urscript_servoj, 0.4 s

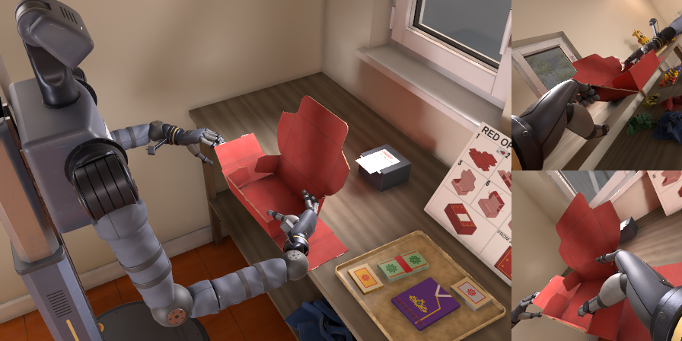R joints 6 13 0 82 100 -56 -11, 533 -120 842, -2 99 -16, 99 4 13, 96, tips 19 -11 123, 24 105 125, 10 109 124, -10 40 66, -22 39 59. L joints -15 29 6 98 117 -48 -92, 456 237 805, 51 -54 -67, -46 49 -75, 54, tips 15 -12 124, 21 -81 125, 4 -81 125, -12 -82 122, -27 -84 109. Torso joints 686. Base. Camera 24 -1022 1808, 32 71 -63, 89 -45 -5
servoj([0.1127, 0.2352, 0.0082, 1.4391, 1.7504, -0.9852, -0.1878]) # right
rq_move(0) # right
set_thumb([0.019, -0.011, 0.123]) # right
set_index([0.024, 0.105, 0.125]) # right
set_middle([0.010, 0.109, 0.124]) # right
set_ring([-0.010, 0.040, 0.066]) # right
set_little([-0.022, 0.039, 0.059]) # right
servoj([-0.2651, 0.5004, 0.1088, 1.7118, 2.0502, -0.8397, -1.6141]) # left
rq_move(112) # left
set_thumb([0.015, -0.012, 0.124]) # left
set_index([0.021, -0.081, 0.125]) # left
set_middle([0.004, -0.081, 0.125]) # left
set_ring([-0.012, -0.082, 0.122]) # left
set_little([-0.027, -0.084, 0.109]) # left
set_torso([0.686])
set_base([0.000, 0.000, 0.0000])

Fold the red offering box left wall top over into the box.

servoj([0.1106, 0.2432, 0.0049, 1.4747, 1.7397, -0.9778, -0.1449]) # right
set_thumb([0.012, -0.020, 0.119]) # right
set_index([0.023, 0.106, 0.124]) # right
set_middle([0.004, 0.109, 0.125]) # right
set_little([-0.021, 0.039, 0.059]) # right
servoj([-0.2652, 0.5001, 0.1087, 1.7110, 2.0504, -0.8400, -1.6149]) # left
rq_move(111) # left
set_index([0.020, -0.082, 0.125]) # left
set_middle([0.004, -0.082, 0.125]) # left
set_base([0.000, 0.000, 0.0001])
